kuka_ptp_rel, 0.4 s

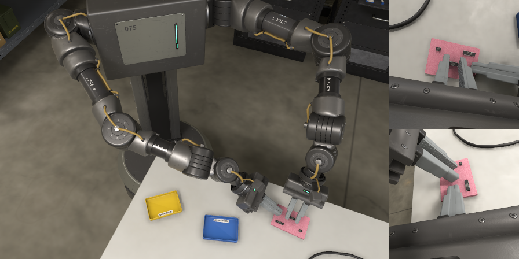R joints 69 -13 -81 49 -21 -20 -108, 684 253 20, 56 67 -49, 76 -64 0, 0. L joints 102 36 -124 74 -34 15 -83, 714 289 28, 39 -33 -86, -65 -76 0, 18. Torso joints 677. Base. Camera 981 -72 929, -57 14 -81, 24 97 0

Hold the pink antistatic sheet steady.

R: PTP_REL {A1 0.00, A2 -0.02, A3 0.00, A4 -0.05, A5 0.00, A6 0.03, A7 -0.01}
R: GRIP(0.2)
L: PTP_REL {A1 -0.40, A2 -0.17, A3 -0.02, A4 -0.38, A5 0.26, A6 -0.01, A7 -0.11}
L: GRIP(0.0)
